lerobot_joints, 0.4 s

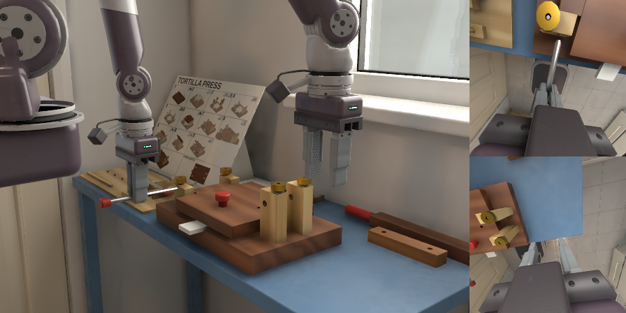R joints 21 26 29 87 0 38 -21, 448 -334 191, 0 1 -100, 0 -100 -1, 42. L joints -27 21 50 100 0 10 27, 320 54 84, -1 1 -100, -1 -100 -1, 9. Torso joints 762. Base. Camera -123 -876 409, 58 78 -24, 80 -59 -1
{"right_j1.pos": 20.5, "right_j2.pos": 26.2, "right_j3.pos": 29.4, "right_j4.pos": 86.9, "right_j5.pos": 0.4, "right_j6.pos": 37.6, "right_j7.pos": -20.7, "right_grip.pos": 45, "left_j1.pos": -27.4, "left_j2.pos": 21.4, "left_j3.pos": 50.2, "left_j4.pos": 99.7, "left_j5.pos": -0.3, "left_j6.pos": 9.6, "left_j7.pos": 27.4, "left_grip.pos": 10, "t1.pos": 762.0, "forward.pos": 0.0, "left.pos": 0.0, "turn_left.pos": 0.0}

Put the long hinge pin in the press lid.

{"right_j1.pos": 20.6, "right_j2.pos": 26.1, "right_j3.pos": 29.4, "right_j4.pos": 87.0, "right_j5.pos": 0.5, "right_j6.pos": 37.5, "right_j7.pos": -20.8, "right_grip.pos": 45, "left_j1.pos": -27.5, "left_j2.pos": 24.6, "left_j3.pos": 51.8, "left_j4.pos": 97.6, "left_j5.pos": 2.4, "left_j6.pos": 6.4, "left_j7.pos": 24.4, "left_grip.pos": 0, "t1.pos": 762.1, "forward.pos": 0.2, "left.pos": -0.1, "turn_left.pos": 0.0}
